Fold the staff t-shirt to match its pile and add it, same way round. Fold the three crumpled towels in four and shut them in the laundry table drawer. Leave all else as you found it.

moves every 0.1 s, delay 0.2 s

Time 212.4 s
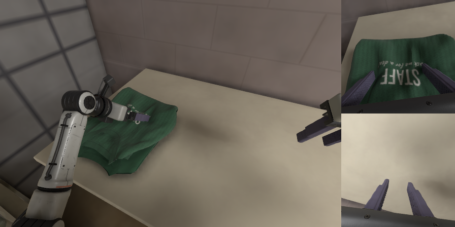C542 R591584317507593537402500519050e635536238 L461612377530571564590500456128e432600268 E500542

L502506508
L502506508
L502506508
L502506508
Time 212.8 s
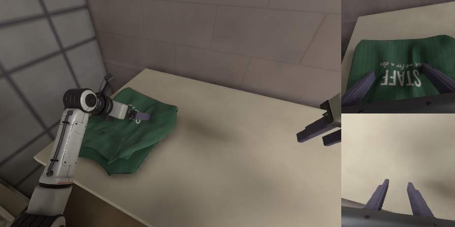C542 R591584317507593537402500519050e635536238 L462613379530572563590500457128e432599271 E500542

L502506508498500500500
L502506508
L502506508
L502506507
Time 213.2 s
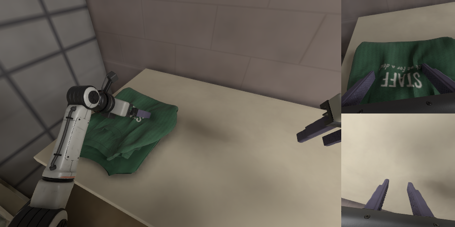C542 R591584317507593537402500519050e635536238 L462613382530572562590500457128e433597273 E500542

hold
hold
hold
hold
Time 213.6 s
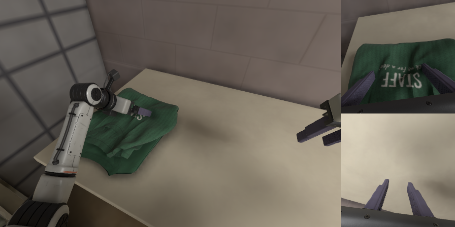C542 R591584317507593537402500519050e635536238 L463613384530572562590500457128e433596274 E500542

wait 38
L500506499
L500505496
L500505494
L500506492
L500506490
L500506490498501500500
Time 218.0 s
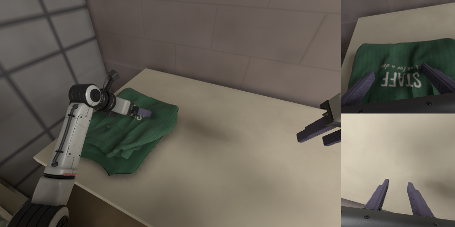C542 R591584317507593536402500519050e635536237 L463613382530572563590500457128e433597272 E500542

L499506490
L499506490
L499506490
L500506490
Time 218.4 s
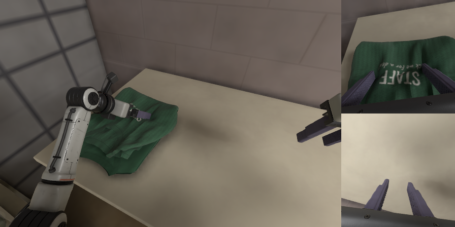C542 R591584317507593536402500519050e635536237 L462613379530571563590500456128e432599270 E500542

L500506490
L500506490
L500506491
hold
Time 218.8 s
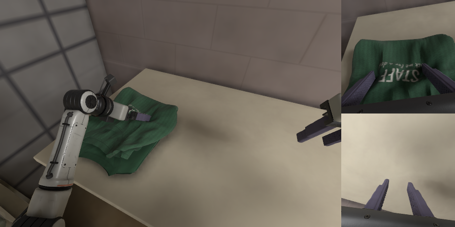C542 R591584317507593536402500519050e635536237 L462613376530571563590500456128e432600268 E500542

hold
hold
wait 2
L499498497499500500500
L499495495498500500500
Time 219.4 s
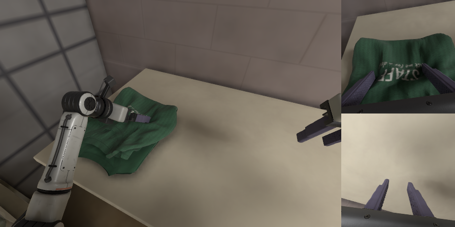C542 R591584317507593536402500519050e635536237 L462613375530571563590500456128e432601267 E500542

L499493494
L499489496
L499488497499500500500
L497488496
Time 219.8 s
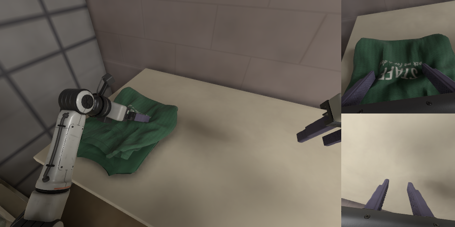C542 R591584317507593536402500519050e635536237 L462609373530572562590500456128e431600268 E500542

L487490489497501501500
L477492482495501502500
L473493479495500502500
L472494478495500502500
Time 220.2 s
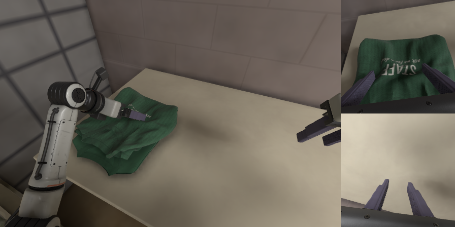C542 R591584317507593536402500519050e635536237 L456605368530575559590499456128e428599269 E500542

L472494477495500502500
L473494477495500503500
L472494478494500503500
L472494478494500502500e479494498
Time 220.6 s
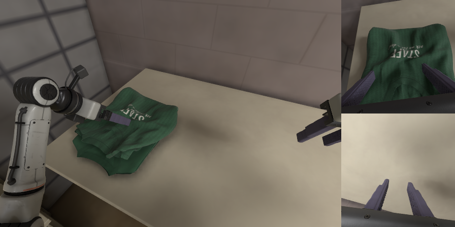C542 R591584317507593536402500519050e635536237 L444602358527580553590499456128e420599267 E500542

L473493478495500502500e469492494
L474494479495500503500e464489492
L484497487e476492495
hold
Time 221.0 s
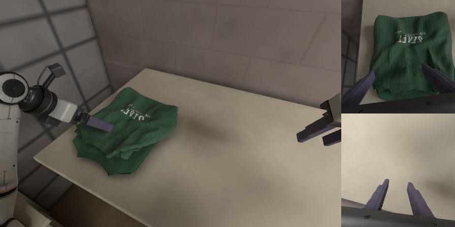C542 R591584317507593536402500519050e635536237 L432599349523585547590499456128e408595265 E500542

hold
hold
L500500500
hold
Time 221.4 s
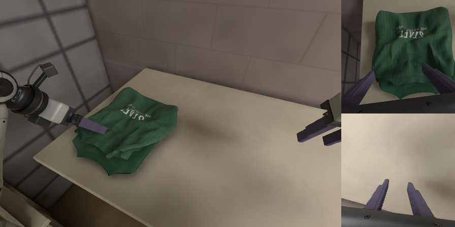C542 R591583317507593536402500519050e635536237 L431599348523586546590499456128e406594264 E500542

L500502493499500500472e494499495
L500505480498500501500e482498486
L500506471497500502500e474496480
L501507469496500502500e472493479
L501508469495501501500e471489479
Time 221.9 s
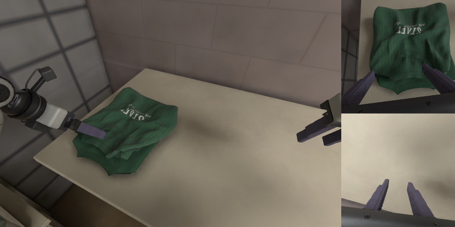C542 R591584317507593536402500519050e635536237 L431600342522587545590500456126e402594261 E500542

L501508469496501501500e471487478
L501507469496500502500e472485479
L501507469496500502500e473482480
L501512475496500501500e477483481
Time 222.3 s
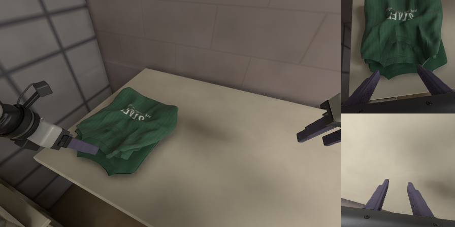C542 R591584317507593536402500519050e635536237 L431604326519590539590500456100e386588249 E500542

L501520484496500501500e483487484
L502525490496501501500e491494488
L502526492497501501500e497500489
L502527493497500501500
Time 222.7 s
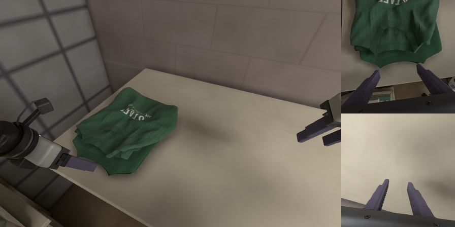C542 R591584317507593536402500519050e635536237 L432612318517593534590500456100e379583242 E500542

L501527493
L502521496498500501500
L504510503
L505502509
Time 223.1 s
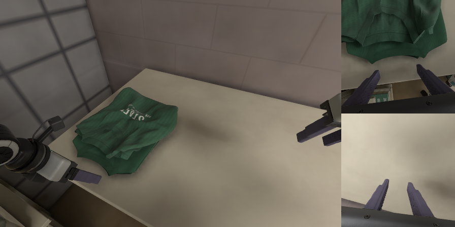C542 R591584317507593536402500519050e635536237 L432622315516594531590499456100e379584239 E500542

L505501510
L504501509
L503501508
L502500509
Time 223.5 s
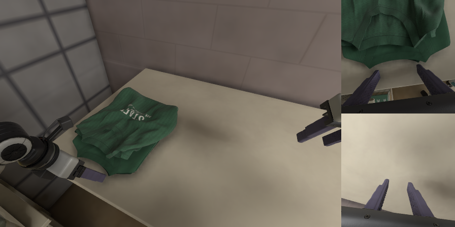C542 R591584317507593536402500519050e635536237 L435624319515594530590499456100e382587243 E500542

L502500509
L502501509
L502501508
L502501509
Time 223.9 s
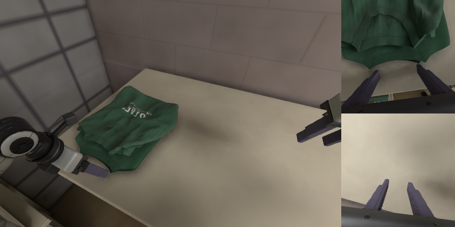C542 R591584317507593536402500519050e635536237 L435623322516594530590499455100e383587245 E500542

L502501509
L502501509
L502501508
L502501508
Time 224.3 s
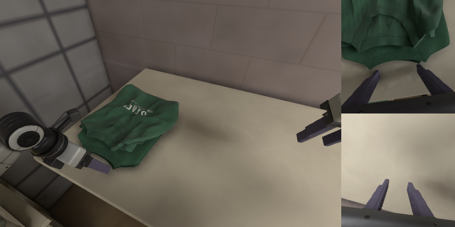C542 R591584317507593537402500519050e635536238 L436623326516594530590499455100e386588249 E500542

L502501509
L502502509
L502502509
L502502509
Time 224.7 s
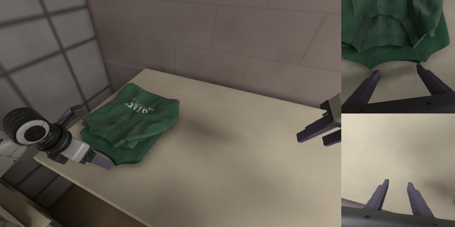C542 R591584317507593537402500519050e635536238 L437623330516594530589499455100e387588252 E500542

L502502509
L502502509
L502502509
L501502507
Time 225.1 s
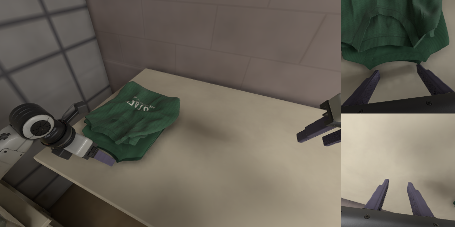C542 R591584317507593537402500519050e635536238 L438623333516594530589499455100e389588254 E500542

hold
L500502502
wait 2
L500502505
L501502509
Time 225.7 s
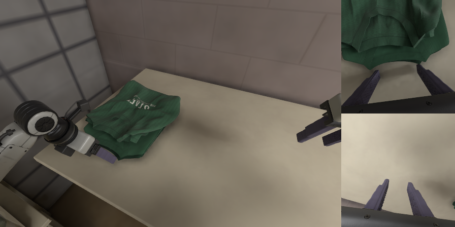C542 R591584317507593537402500519050e635536238 L439623334516594530589499455100e390588256 E500542

L501503510
L501503510501498501500
L501504510
L501504510
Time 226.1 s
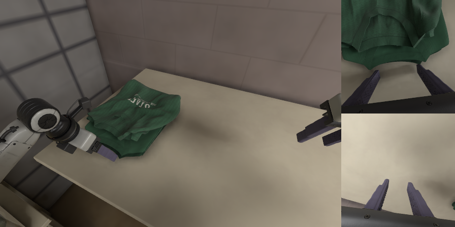C542 R591584317507593537402500519050e635536238 L439623337516594530589499455100e392588259 E500542

L501504510
L501504511
L501504511
L500504509501498502500
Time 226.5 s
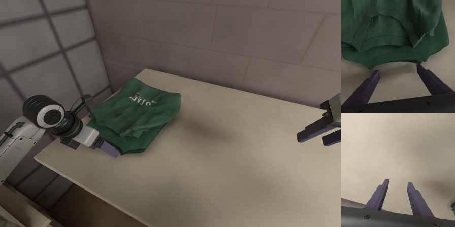C542 R591584317507593537402500519050e635536238 L440623341516594530590499456100e394588261 E500542

L497503502
L495501495
L493499490
L494495490500501501500
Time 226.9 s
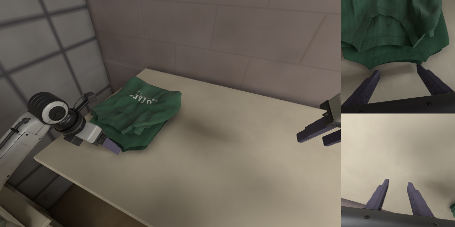C542 R591584317507593536402500519050e635536237 L440623343516594531590500457100e394588261 E500542

L496486495500505501500
L497477502499509501500
L496473505499511501500
L496473505499511501500
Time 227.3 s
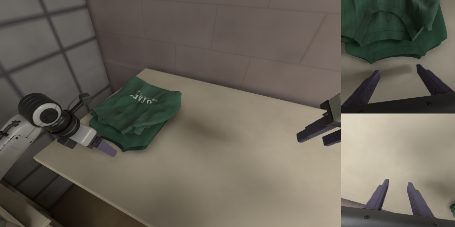C542 R591584317507593536402500519050e635536237 L438619340515594531588501452100e391585262 E500542

L497473504499511500500
L497474504498511500500e496481515
L497474505499512501500e493476514
L496475504499511501500e493476512
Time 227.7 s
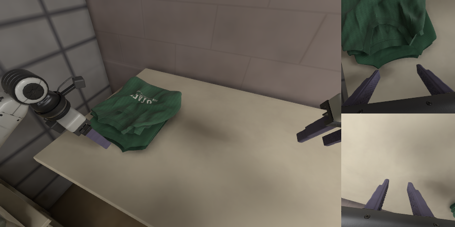C542 R591584317507593536402500519050e635536237 L436607342520595526578501438100e390578268 E500542

L498485502e496485507
L499495501500502500500
hold
hold
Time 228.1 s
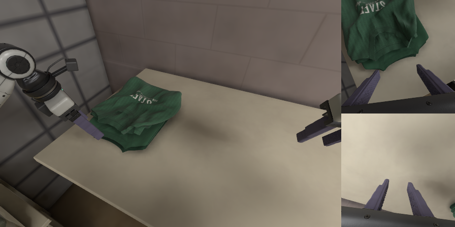C542 R591584317507593536402500519050e635536237 L435599343522595522570500429100e388571272 E500542

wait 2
L500501500
L500501501
L500501501
hold
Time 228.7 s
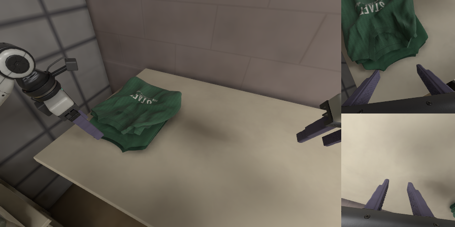C542 R591584317507593536402500519050e635536237 L435599344522595522570501428100e388571272 E500542

hold
L506504513502493499500
L511507526503487497500
L513508532504485497500
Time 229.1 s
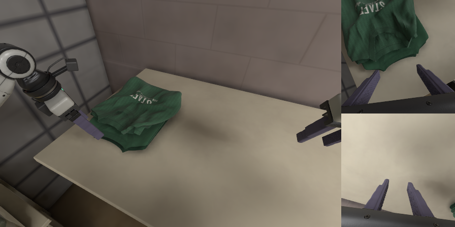C542 R591584317507593536402500519050e635536237 L436599346521595524573501431100e389572273 E500542

L512508532505485497500
L513508531505485497500
L512508529504486497500
L509510521503491498500
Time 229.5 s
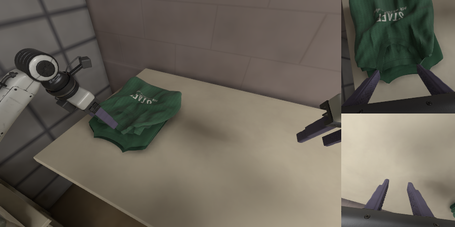C542 R591584317507593536402500519050e635536237 L442603360519592534587501450100e397574278 E500542

L505511512
L503512507
L503512507
L504512508
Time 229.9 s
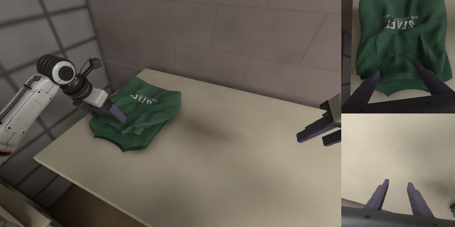C542 R591584317507593536402500519050e635536237 L445608367518591538590500457100e401576279 E500542

L504511507
L502507504
hold
hold
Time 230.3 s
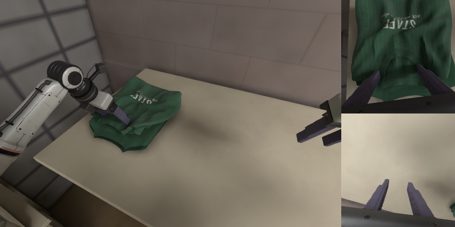C542 R591584317507593536402500519050e635536237 L446612369518591538590500457100e403577280 E500542

hold
L500501500
L500502500
L500503500
L500503500
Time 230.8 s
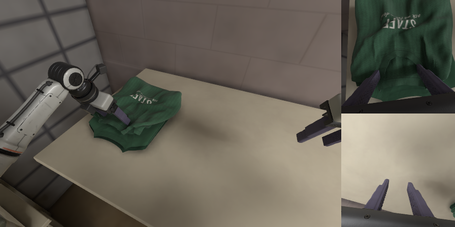C542 R591584317507593536402500519050e635536237 L446613369518591538590500457100e403577280 E500542

L500503500
L500503500
L500504500
hold
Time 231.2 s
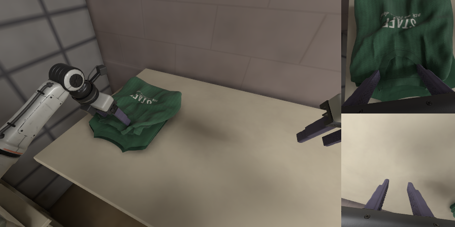C542 R591584317507593536402500519050e635536237 L446613369518591538590500457100e403578280 E500542

hold
L499504500
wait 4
L500503499499500500528
L501504495
L501504492
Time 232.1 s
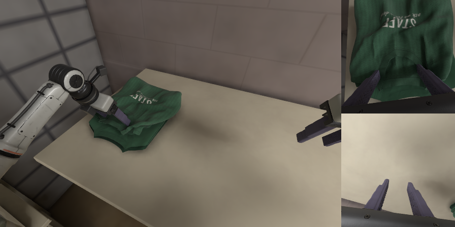C542 R591584317507593536402500519050e635536237 L446614369518591538590500457100e403578280 E500542

L501503491
L502504491
L502504491
L502503490
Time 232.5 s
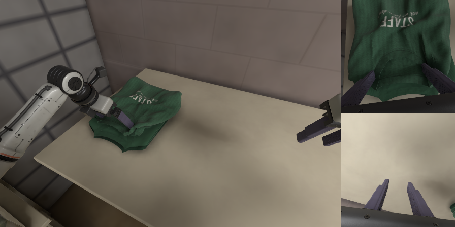C542 R591584317507593536402500519050e635536237 L447614367518590538590500457128e402579278 E500542

L502504491
L502504491
L502503490
L502503490
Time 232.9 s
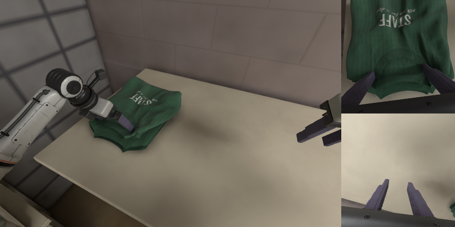C542 R591584317507593536402500519050e635536237 L447614363518590539590500457128e400580276 E500542

L502503491
L502503491499501500500
L502503491
L502503493
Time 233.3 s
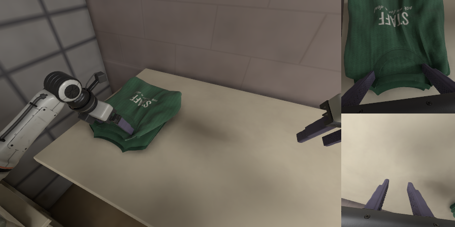C542 R591584317507593536402500519050e635536237 L448614360518590538590500457128e399581274 E500542

hold
hold
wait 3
L500495498
L500490496
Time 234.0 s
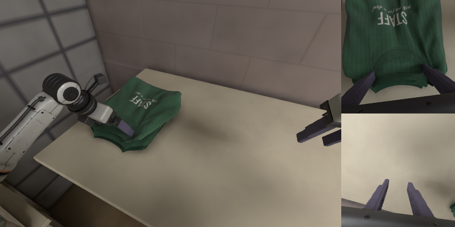C542 R591584317507593536402500519050e635536237 L448614358519590538590500457128e399582273 E500542

L500487497
L500487498
L501486499
L499486497
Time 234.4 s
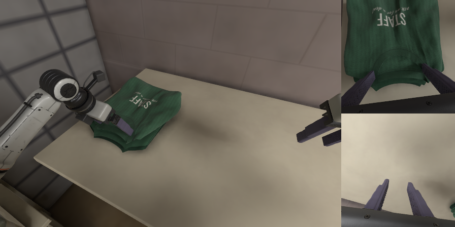C542 R591584317507593536402500519050e635536237 L448610357518591538590500456128e398580274 E500542

L490481488
L480477478
L476475474
L476475474
